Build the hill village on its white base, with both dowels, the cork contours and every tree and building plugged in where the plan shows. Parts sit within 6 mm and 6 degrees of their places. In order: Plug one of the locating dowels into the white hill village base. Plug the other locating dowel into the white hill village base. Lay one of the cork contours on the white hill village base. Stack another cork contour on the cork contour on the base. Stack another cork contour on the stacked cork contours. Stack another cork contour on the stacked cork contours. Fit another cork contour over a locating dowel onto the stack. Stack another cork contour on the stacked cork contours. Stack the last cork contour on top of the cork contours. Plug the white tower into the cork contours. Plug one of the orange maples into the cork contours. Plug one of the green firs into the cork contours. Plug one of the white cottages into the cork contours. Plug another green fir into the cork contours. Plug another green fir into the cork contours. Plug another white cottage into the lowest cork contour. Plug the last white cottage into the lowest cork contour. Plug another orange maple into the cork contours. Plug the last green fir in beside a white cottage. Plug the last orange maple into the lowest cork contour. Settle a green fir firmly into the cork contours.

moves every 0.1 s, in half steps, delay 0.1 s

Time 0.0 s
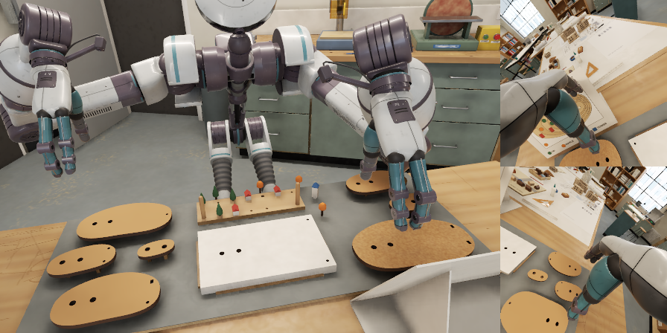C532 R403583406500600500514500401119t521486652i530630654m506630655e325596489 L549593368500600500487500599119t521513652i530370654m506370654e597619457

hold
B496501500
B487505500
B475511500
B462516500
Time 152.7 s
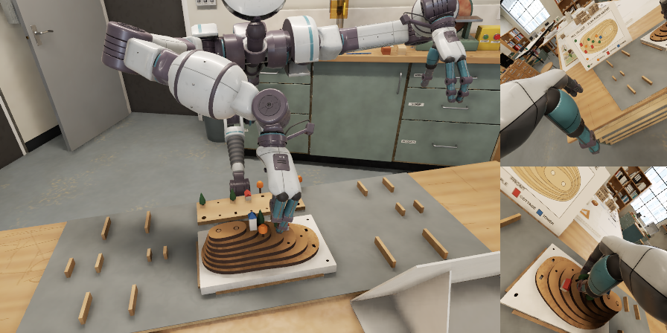C532 R508632399483598494516497401004t521541653i524574655m509556579e415549485 L634593494500600500487500599119t521514652i530370654m506370654e672573622

hold
R500502500
hold
hold
R500504500t501504499i501495499
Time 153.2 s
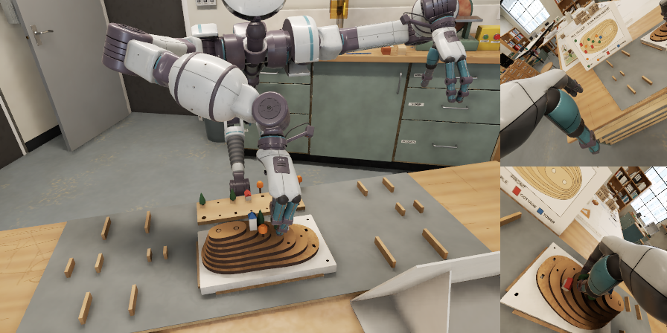C532 R508634399483598494516497401004t521541653i524574655m509556579e415550484 L634593494500600500487500599119t521514652i530370654m506370654e672573622

R500506500t500501500i500499500
R500506500t500499500i500501500
R500504500t500499500
Rt500499500i500501500
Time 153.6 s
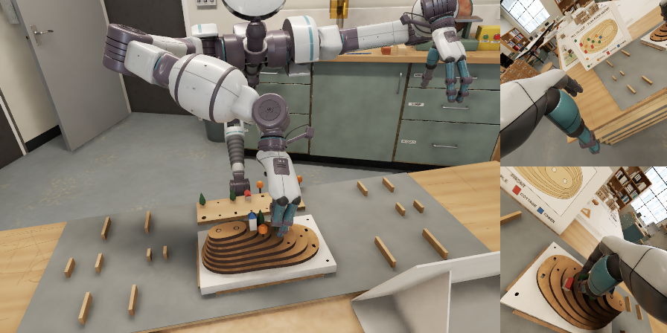C532 R508635399483598494516497401006t521539653i524575656m509556579e415550484 L634593494500600500487500599119t521514652i530370654m506370654e672573622

Rt500499500
Rt500495500i499505500m500500501
Rt500494500i499507499m500501504
Rt500496500i499505499m500500506
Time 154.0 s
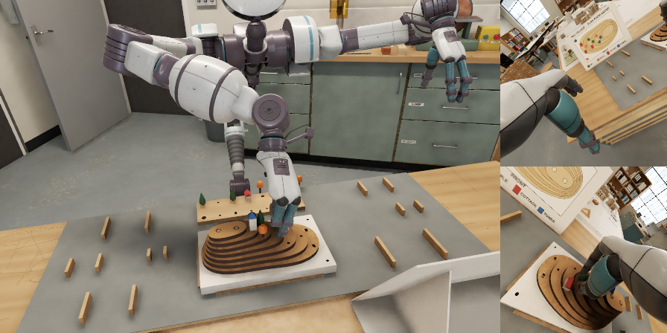C532 R508635399483598494516497401011t521536653i523578656m509556579e415550484 L634593494500600500487500599119t521514652i530370654m506370654e672573622

Rt500499500m500499510
R500494500i500501500
R500474500t500498500i499502500m500501504
R498452503t500498500i500502500m500500503
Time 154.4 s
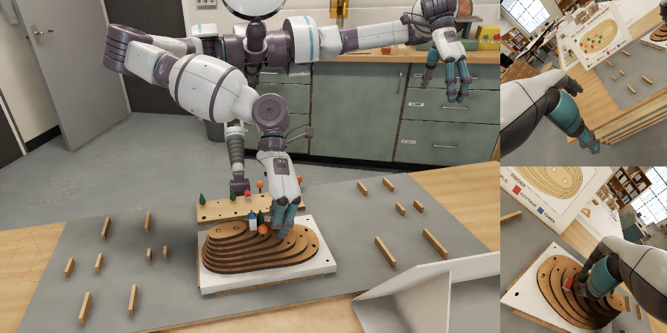C532 R508634399483598494516497401015t521534653i523582655m509555589e415550484 L634593494500600500487500599119t521514652i530370654m506370654e672573622

R492430512
R480432533500504500500e473456522
R460458562500510500500m500500502
R445490584503512499500
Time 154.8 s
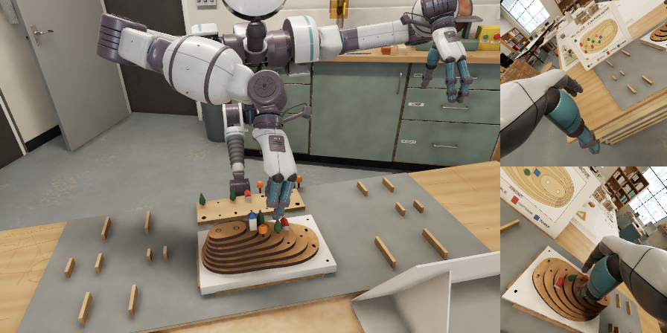C532 R505621403483598494514496401017t521532653i523584655m509555592e411544487 L635593494500600500487500599119t521514652i530370654m506370654e672573622

R436514590504514501500m500500501
R436526590504514501500
R439534589504514501500e431524523
R441538590503514502500e433538520
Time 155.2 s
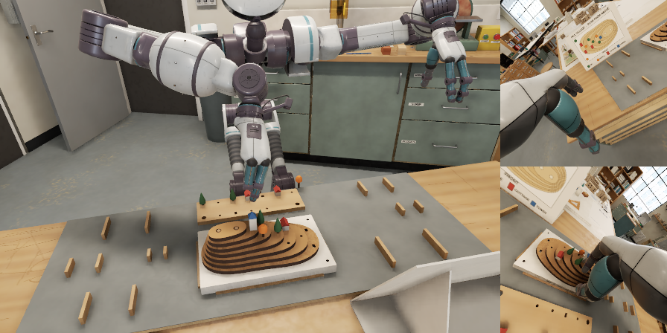C532 R493623422483599496504497400017t521532653i523584655m509555593e397541494 L634593494500600500487500599119t521514652i530370654m506370654e672573622

R442540589503514502500e442530521
R445540584504512501500e450518524
R449538574504512501500e455514523
R457536563503510502500e467516516
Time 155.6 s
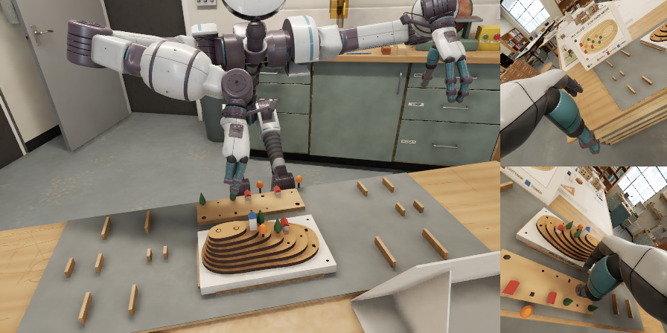C532 R481631440483599499495498400017t521532653i523584655m509555593e384547499 L634593494500600500487500599119t521514652i530370654m506370654e672573622

R468530546503508502500e478510511
R481522531
R490512515
R497506505502502501500
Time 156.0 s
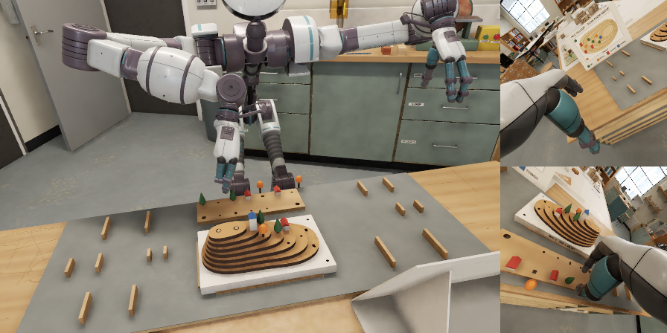C532 R475636449483599501491499400017t521532653i523584655m509555593e378550503 L634593494500600500487500599119t521514652i530370654m506370654e672573622

hold
hold
R511512498
R520528499
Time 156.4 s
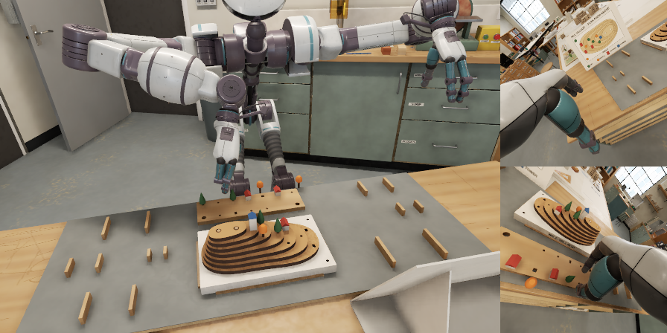C532 R475637450483598501490499401017t521532653i523584655m509555593e378550503 L634593494500600500487500599119t521514652i530370654m506370654e672573622

R520542499
R513544499
R506538499
R500526500
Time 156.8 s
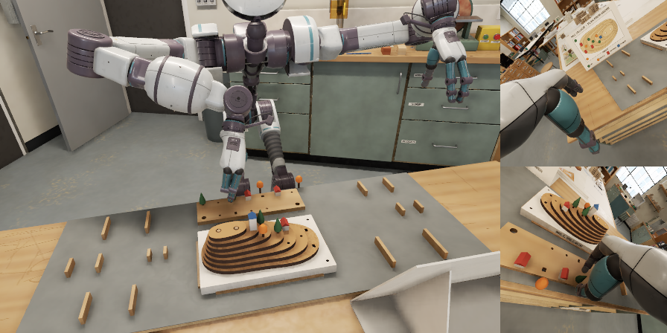C532 R479645449482598502490500401017t521532653i523584655m509555593e382553499 L635593494500600500487500599119t521514652i530370654m506370654e672573622

R500514500500500500500
R500504500
hold
hold
Rt500504500i500497500
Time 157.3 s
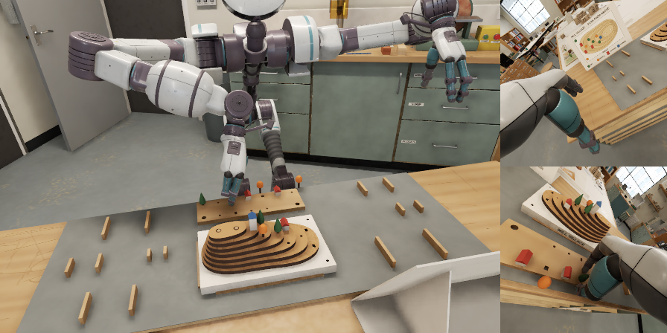C532 R479647449482598501490499401017t521532653i523584655m509555593e383555498 L634593494500600500487500599119t521514652i530370654m506370654e672573622

Rt500506500i500496500
Ri500495500
Rt500505500i500494500
Rt500505500i501494500
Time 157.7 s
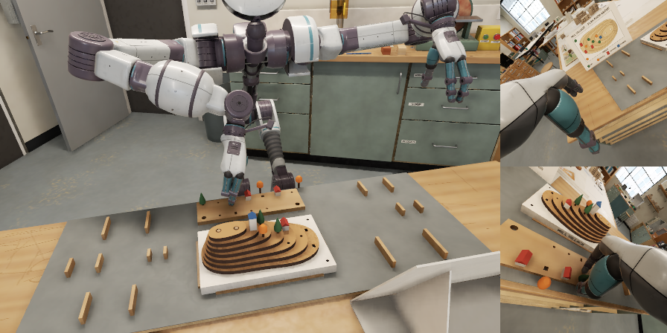C532 R479647449482598501490499401011t521537653i523583655m509555593e383555498 L634593494500600500487500599119t521514652i530370654m506370654e672573622

R499504502503500499500i501493500
Rt500505500i501492500
Rt500500499i501491499
Ri501490499
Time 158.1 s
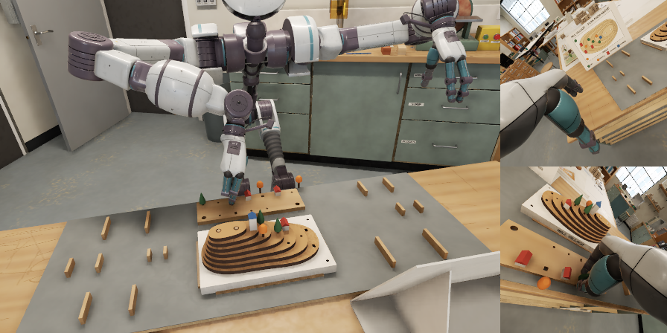C532 R479647449483598501490499401005t521541654i523578656m509555593e383555498 L634593494500600500487500599119t521514652i530370654m506370654e672573622

Rt500502500i501494499
Rt501507499i501493498m500500499
Rt501511498i501490497m500499496
Rt501512497i502487496
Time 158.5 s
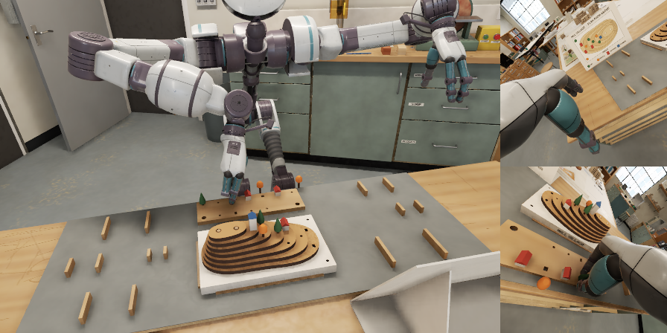C532 R479647449483598501490499401003t521541653i523576656m509555592e383555498 L634593494500600500487500599119t521514652i530370654m506370654e672573622

Rm500500496
Rm500500496
Rt502510497m500500496
Rm500500496
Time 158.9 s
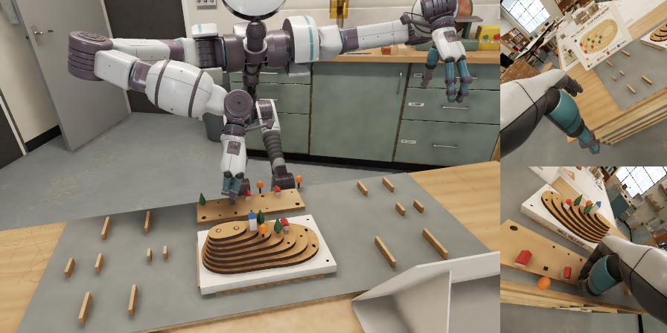C532 R479647449483598501490499401002t520542653i523575656m509554587e383555498 L634593494500600500487500599119t521514652i530370654m506370654e672573622

hold
Rm500500496
R499496502
R499480502m500500496
